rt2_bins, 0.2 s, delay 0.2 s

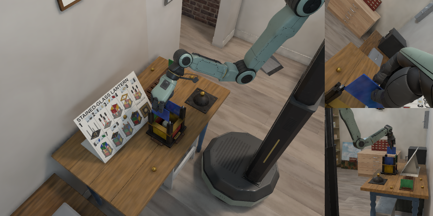R 431 472 276, 14 11 -98, 3 99 12, 0, tips 20 47 148, 31 63 150, 8 64 150, -14 51 68. Base. Camera -16 1113 1285, 34 -51 -79, -82 -57 1

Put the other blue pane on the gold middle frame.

0 128 128 124 128 128 128 255 128 128 128 128 128 128 128 128 128 128 128 128 128 128 128
